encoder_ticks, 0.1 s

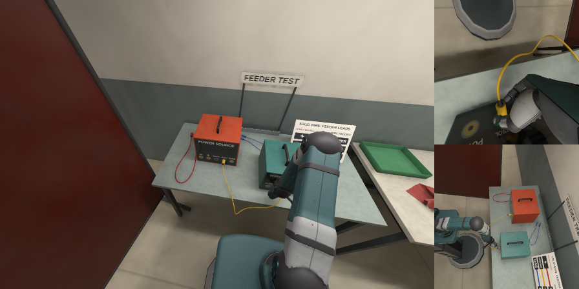R joints 11 58 122 -26 -133, 502 -120 867, 62 -56 -54, -12 61 -78, 23, tips 16 20 124, 15 73 125, 7 43 66. Torso joints 797. Base. Camera 19 188 1749, 67 13 -73, 19 -98 0
2171,2709,3437,1754,530,23,16,20,124,15,73,125,7,43,66,797,0,0,2048

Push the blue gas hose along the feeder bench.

2159,2679,3485,1736,526,22,15,21,124,15,72,126,6,43,72,797,0,0,2048
